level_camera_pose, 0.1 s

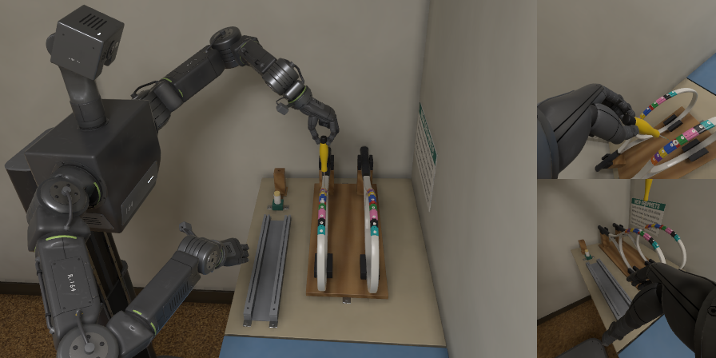R -179 809 876, -34 80 50, 87 6 49, 81, tips 13 -10 103, 18 89 104, 3 90 105, -11 90 102, -24 88 86. L 94 619 1082, 3 100 4, -99 3 12, 11, tips 14 -27 104, 20 -51 105, 5 -49 105, -9 -36 47, -18 -35 43. Base. Camera 1097, -4 56 83, 100 8 0
R455702469466580550587506549081t500500500i500500500m500500500r500500500l500500500 L524655520503600504401503512011t500500500i500500500m500500500r500500500l500500500 B500500500

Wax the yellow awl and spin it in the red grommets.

L537649519504600504403503523000t500491497i499505499m500505498
